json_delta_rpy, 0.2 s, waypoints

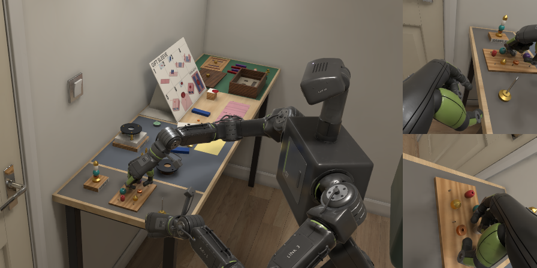R 542 -302 23, 8 -18 -98, 92 40 0, 16, tips 17 25 106, 17 68 108, 6 44 74, -10 40 66, -21 39 60. L 483 -74 49, -16 -69 -70, -97 25 -3, 23, tips 15 -20 124, 15 -73 125, 6 -43 74, -10 -40 66, -21 -39 59. Base. Camera 622 1174 1094, -17 -85 -49, -99 15 8

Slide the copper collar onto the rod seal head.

{"right": {"position": {"x": -1.5, "y": 2.3, "z": -13.4}, "rotation": {"roll": 0.0, "pitch": -0.1, "yaw": 0.0}, "thumb": {"thumb_x": 0.0, "thumb_y": -0.3, "thumb_z": 0.0}, "index": {"index_x": -0.1, "index_y": -0.8, "index_z": -0.2}, "middle": {"middle_x": 0.3, "middle_y": 0.0, "middle_z": -0.1}, "ring": {"ring_x": -0.1, "ring_y": -0.4, "ring_z": 0.0}, "little": {"little_x": 0.4, "little_y": 0.7, "little_z": 0.1}}, "left": {"position": {"x": 0.0, "y": -0.1, "z": 0.0}, "thumb": {"thumb_x": 0.0, "thumb_y": 0.1, "thumb_z": 0.0}, "index": {"index_x": -0.9, "index_y": -0.3, "index_z": 0.3}, "middle": {"middle_x": -0.1, "middle_y": 0.0, "middle_z": 0.1}, "ring": {"ring_x": 0.0, "ring_y": 0.0, "ring_z": 0.1}, "little": {"little_x": 0.2, "little_y": 0.0, "little_z": 0.1}}}
